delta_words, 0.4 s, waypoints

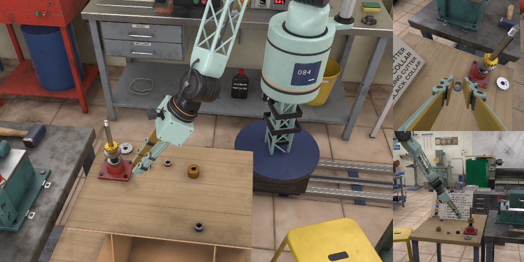R -178 869 791, -56 83 -8, -14 1 99, 27. Base. Camera 994, 0 68 74, 100 0 0

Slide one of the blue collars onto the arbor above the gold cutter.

R left 11 up 37 away 7 tipnear 5 ccw 25 tipright 5 close 27 B500500500
